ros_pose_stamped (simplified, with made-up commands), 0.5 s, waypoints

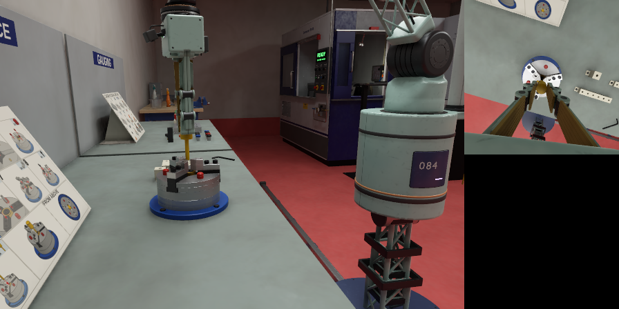R 194 -751 213, 0 0 -100, -98 -18 0, 29. Camera 977 -755 307, -96 15 -22, 15 99 -1
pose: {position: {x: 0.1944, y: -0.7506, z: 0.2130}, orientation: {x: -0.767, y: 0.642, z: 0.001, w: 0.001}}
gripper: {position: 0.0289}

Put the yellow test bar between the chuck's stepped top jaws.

pose: {position: {x: 0.1945, y: -0.7509, z: 0.2052}, orientation: {x: -0.767, y: 0.642, z: 0.001, w: 0.000}}
gripper: {position: 0.0196}
